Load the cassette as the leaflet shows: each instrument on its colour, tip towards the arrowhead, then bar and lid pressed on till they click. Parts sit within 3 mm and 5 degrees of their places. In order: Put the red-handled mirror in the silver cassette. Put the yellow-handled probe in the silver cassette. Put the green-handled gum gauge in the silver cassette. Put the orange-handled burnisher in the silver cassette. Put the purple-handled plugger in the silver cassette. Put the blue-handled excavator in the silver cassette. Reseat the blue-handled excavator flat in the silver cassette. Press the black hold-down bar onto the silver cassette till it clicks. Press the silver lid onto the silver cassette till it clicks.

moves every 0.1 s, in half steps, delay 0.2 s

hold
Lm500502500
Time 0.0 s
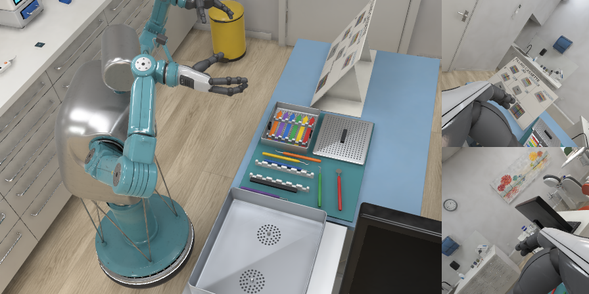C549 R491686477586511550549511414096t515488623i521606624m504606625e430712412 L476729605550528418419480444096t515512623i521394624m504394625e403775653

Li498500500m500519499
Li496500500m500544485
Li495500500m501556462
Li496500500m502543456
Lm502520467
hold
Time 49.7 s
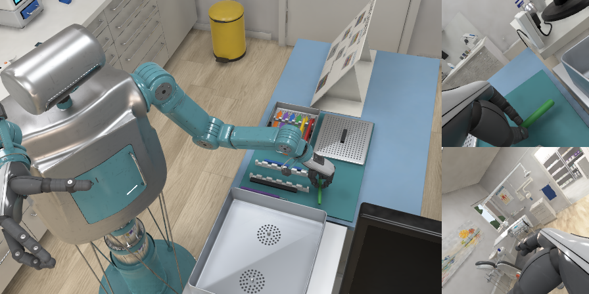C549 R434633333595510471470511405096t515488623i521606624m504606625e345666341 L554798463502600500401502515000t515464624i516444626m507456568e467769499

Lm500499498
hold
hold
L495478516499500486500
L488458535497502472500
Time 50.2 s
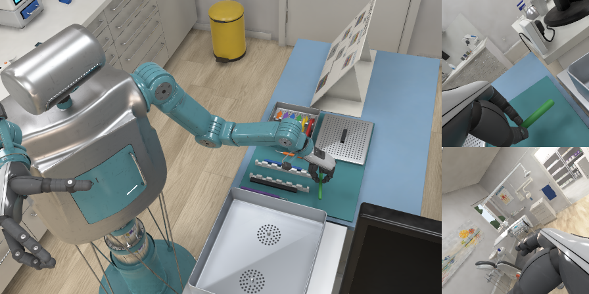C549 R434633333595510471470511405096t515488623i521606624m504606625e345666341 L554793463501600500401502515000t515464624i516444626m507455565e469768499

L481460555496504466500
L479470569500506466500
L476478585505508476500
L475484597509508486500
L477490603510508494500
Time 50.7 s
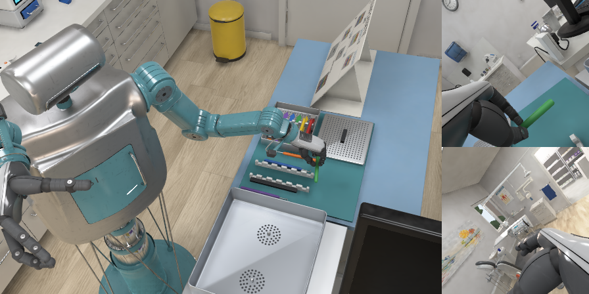C549 R434633333595510471470511405096t515488623i521606624m504606625e345666341 L551784476526596498405526518000t515464624i516444626m507455565e456770509

L477494603510508500500
L477500603512508501500
L477508603512508505500e463462558
L479514601507508514500e479456557
L483518595503506524500
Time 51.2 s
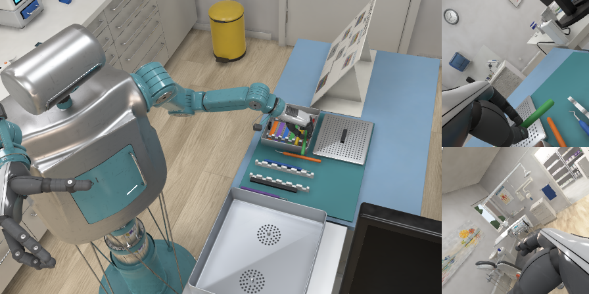C549 R434633333595510471470511405096t515488623i521606624m504606625e345666341 L545782504530595505408527528000t515464624i516444626m507455565e443762529

L488522579499504530500
L493524560494504534500
L496530542491504530500
L497532528493502524500
L497522516497500514500
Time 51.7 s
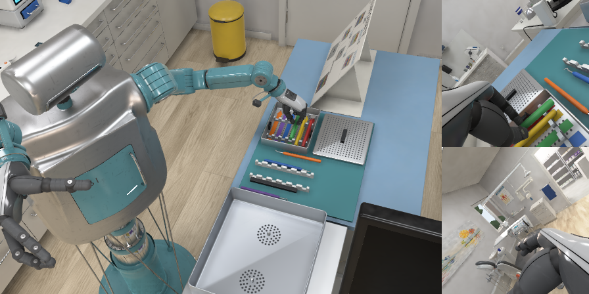C549 R434633333595510471470511405096t515488623i521606624m504606625e345667341 L540788525506600503406505534000t515464624i516444626m507455565e444749542

hold
hold
hold
L502518500
L502534500
L500534500
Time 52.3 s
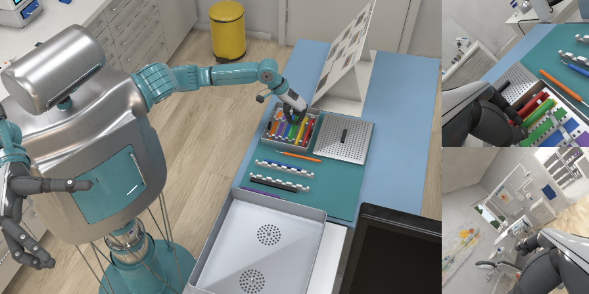C549 R434633333595510471470511405096t515488623i521606624m504606625e345667341 L540792528498600501406497534000t515464624i516444626m507455565e448747543

L500524500
L500518498
L500514498
L500508500
Lt500494498i501506498
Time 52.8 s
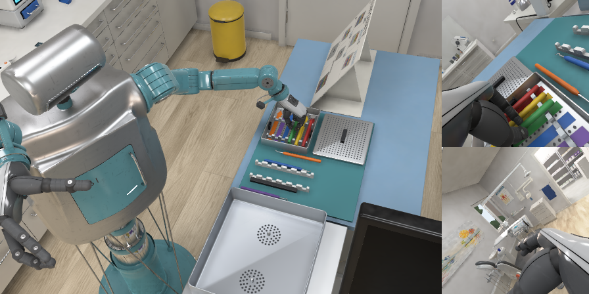C549 R434633333595510471470511405096t515488623i521606624m504606625e345666341 L540799528498600501406497534000t515464624i516444626m507455565e448749542

L500502500t500498499i500502499
Lt500501500i500499500
L498500500t500501500
Lt501502500i500498500
Lt500502500i499497500
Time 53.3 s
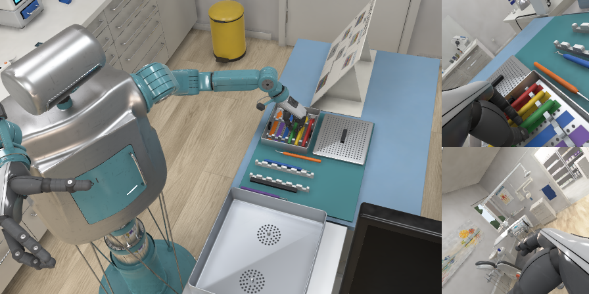C549 R434633333595510471470511405096t515488623i521606624m504606625e345667341 L540800528498600501406497534001t515465624i516443626m507455565e448750541

Lt500503500
Lt500501500i500497500m500501503
Li500498500m500502503
Lm500501503
Li499498500m500500502
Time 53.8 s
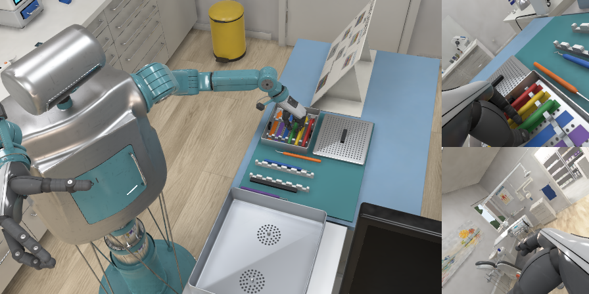C549 R434633333595510471470511405096t515488623i521606624m504606625e345667341 L540800528498600501406497534005t515468624i516440626m507455565e447750541

hold
L500498500i499497500
L500492500
L500486500
L500480500m500500502
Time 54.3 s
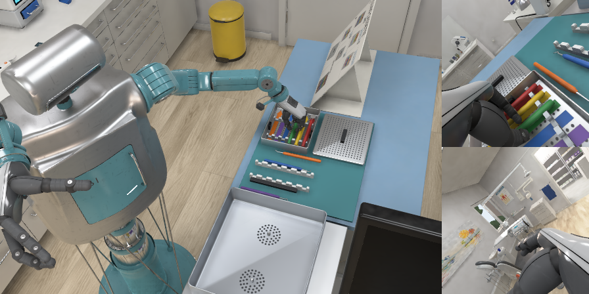C549 R434633333595510471470511405096t515488623i521606624m504606625e345667341 L539800528498600501406497534005t515468624i515439625m507456569e447750541

L500472500i500501500
L500464500
L500460500m499500502
L502472500m499500502
hold
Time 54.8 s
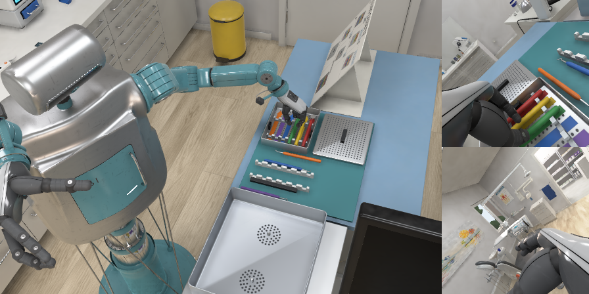C549 R434633333595510471470511405096t515488623i521606624m504606625e345667341 L539793528498600501406498534006t515468624i515438625m507456571e447748543

Lm500500502
Lm500500502
L500498500500500498500
L500490492503490488500
L499480484509480476500
L501480476508468466500
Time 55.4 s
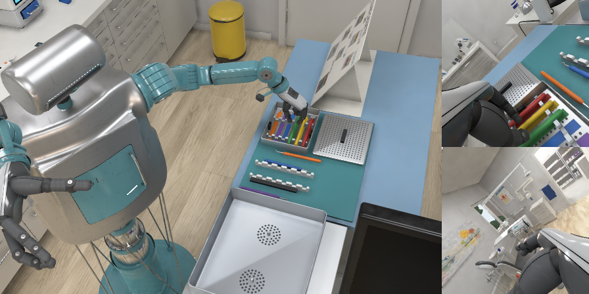C549 R434633333595510471470511405096t515488623i521606624m504606625e345667341 L540790528499600501406499533006t515468624i515438625m506456574e448747544

L505484470504460462500
L508488460496448468500
L512490453487438475500e494590376
L516494451481434483500e517578363
L516498449477432489500e534552386
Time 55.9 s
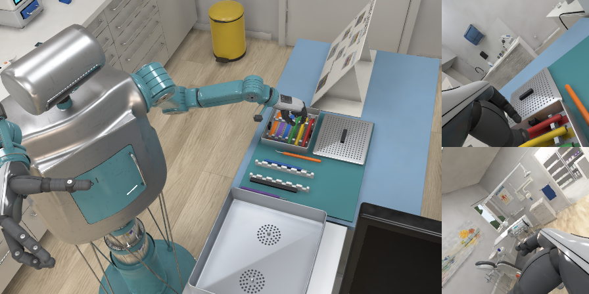C549 R434633333595510471469511405096t515488623i521606624m504606625e345666341 L542785520526596509404526496006t515468624i515438625m506456574e437761531

L515502447476430493500e546528420
L517508449476430495500e555514437
L518510455480434501500e562510415
L516512459482440507500e565506397
L514516463487450515500
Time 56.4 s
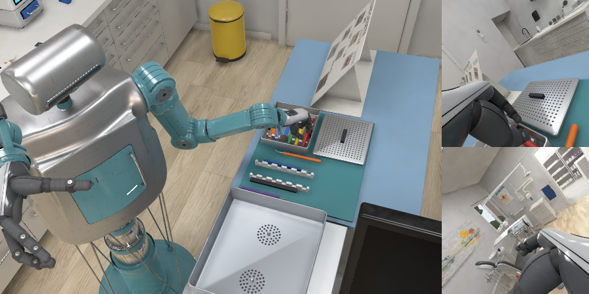C549 R434633333595510471470511405096t515488623i521606624m504606625e345666341 L546786506530595506429526435006t515468624i515438625m506456574e446773504

L513518471491460520500
L511518479497468522500
L509520482499474522500
L507526486501480518500
L505530490501486514500
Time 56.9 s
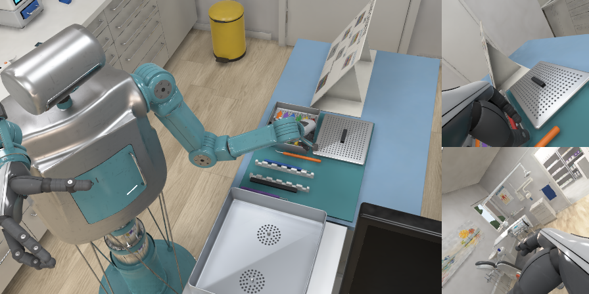C549 R434633333595510471470511405096t515488623i521606624m504606625e345666341 L549790498512599506458511410006t515468624i515438625m506456574e463772483

L502522496500494508500
L502508498500498504500
L500500500
hold
L500500500
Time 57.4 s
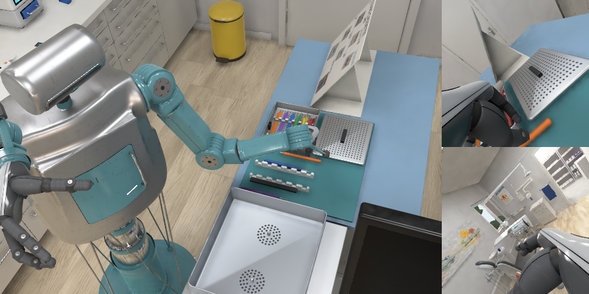C549 R434633333595510471470511405096t515488623i521606624m504606625e345666341 L550795496502600507465508407006t515468624i515438625m506456574e469769478

L504506498
L506514496
L504520496
L502522498
L500526500
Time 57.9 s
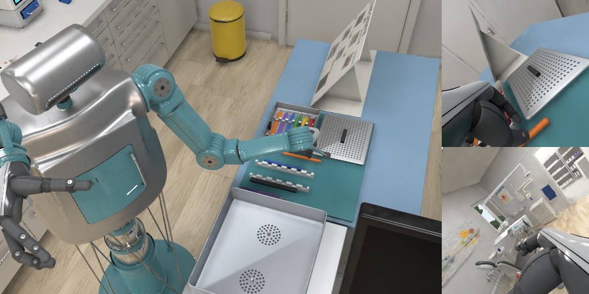C549 R434633333595510471470511405096t515488623i521606624m504606625e345666341 L550797496502600507465508407006t515468624i515438625m506456574e470769478

L500526500
L500522500
L500516500
hold
hold
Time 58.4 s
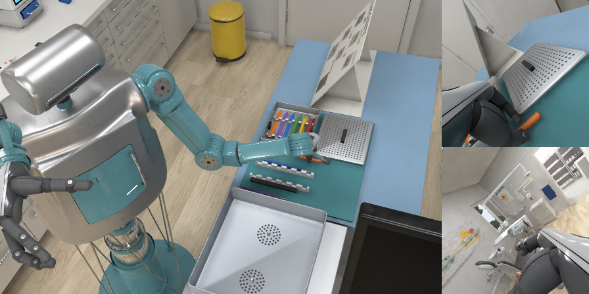C549 R434633333595510471470511405096t515488623i521606624m504606625e345666341 L551803496502600507465508407006t515468624i515438625m506456574e469769478

L500502500t500497500i500502500
Lt500495500i501504500
hold
Lt500494500i501505500
Lt500494499i500501500
Lt500496499i500502499
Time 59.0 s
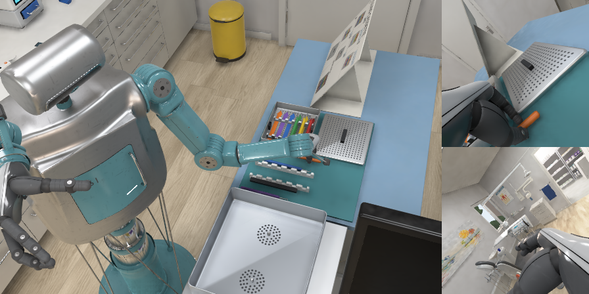C549 R434633333595510471470511405096t515488623i521606624m504606625e345666341 L551803496503600507465508407001t515465625i516442625m506456574e468769478

Lt501493497i501506497m500500498
Lm500500497
Lt501493498i501507498
L500498502m500500497
L500492502m500500497
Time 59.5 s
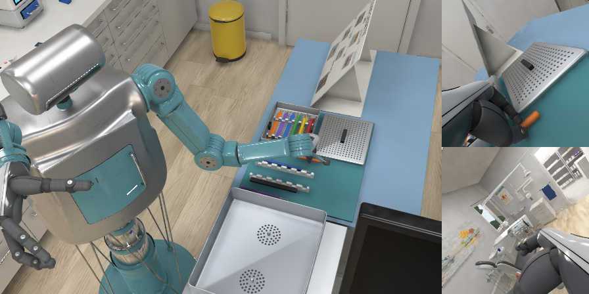C549 R434633333595510471470511405096t515488623i521606624m504606625e345666341 L551804496502600507465508407000t515463624i516443625m506456572e468769478

L500480500m500500497
L500468500
L500454500
L500448500
L500466498
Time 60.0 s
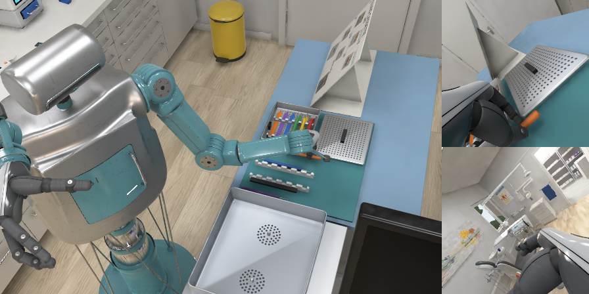C549 R434633333595510471470511405096t515488623i521606624m504606625e345666341 L550799496503600507465508407000t515463625i516443625m506456568e469769478

L500488500
hold
hold
L494480506500510490500
L485462513499522478500e454524534
